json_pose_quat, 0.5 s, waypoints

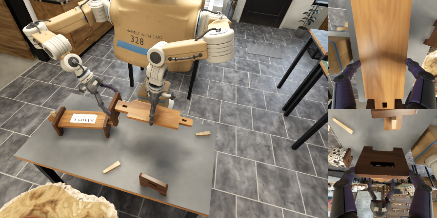R 349 -105 256, -5 61 -79, -99 -10 -2, 120, tips 0 -70 147, 0 66 147. L 330 84 222, 1 -5 -100, 99 11 0, 104, tips 0 63 146, 0 -58 147. Base. Camera 889 237 872, -67 -13 -73, -24 97 5
{"right": {"position": [0.349, -0.105, 0.256], "rotation": [0.223, -0.703, 0.633, 0.234], "gripper": 0.120, "thumb": [0.000, -0.070, 0.147], "index": [0.000, 0.066, 0.147]}, "left": {"position": [0.330, 0.084, 0.222], "rotation": [0.019, 0.668, 0.744, -0.017], "gripper": 0.104, "thumb": [0.000, 0.063, 0.146], "index": [0.000, -0.058, 0.147]}, "base": [0.000, 0.000, 0.000]}

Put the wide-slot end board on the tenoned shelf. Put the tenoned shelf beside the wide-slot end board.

{"right": {"position": [0.349, -0.098, 0.260], "rotation": [0.164, -0.722, 0.650, 0.170], "gripper": 0.104, "thumb": [0.000, -0.053, 0.151], "index": [0.000, 0.032, 0.149]}, "left": {"position": [0.330, 0.084, 0.223], "gripper": 0.089, "thumb": [0.000, 0.043, 0.148], "index": [0.000, -0.028, 0.146]}}
